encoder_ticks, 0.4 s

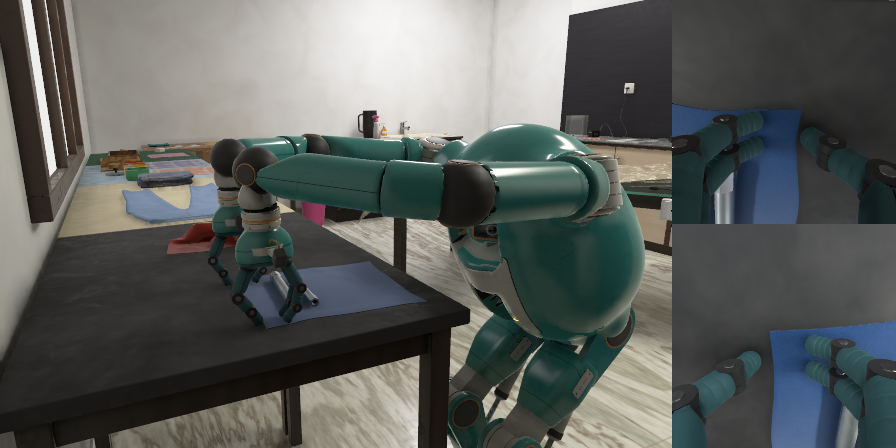R joints 122 40 -76 58 96 -95 -135, 639 -89 857, -3 -1 -100, -100 0 3, 36, tips 0 -28 145, 12 25 147, -12 25 147. L joints 119 44 -72 61 -86 97 44, 637 118 856, -4 -1 -100, 100 1 -4, 30, tips 0 22 144, 12 -25 146, -12 -25 146. Torso joints 335. Base. Camera 829 861 1188, -38 -90 -24, -92 39 -2
3436,2501,1182,2706,3138,968,514,36,0,-28,145,12,25,147,-12,25,147,3402,2547,1228,2739,1069,3147,2551,30,0,22,144,12,-25,146,-12,-25,146,335,0,0,2048

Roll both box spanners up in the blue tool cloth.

3431,2491,1179,2689,3141,965,504,36,0,-27,146,12,26,147,-12,26,147,3397,2542,1225,2729,1068,3144,2545,52,0,37,147,12,-33,148,-12,-31,147,334,0,0,2048
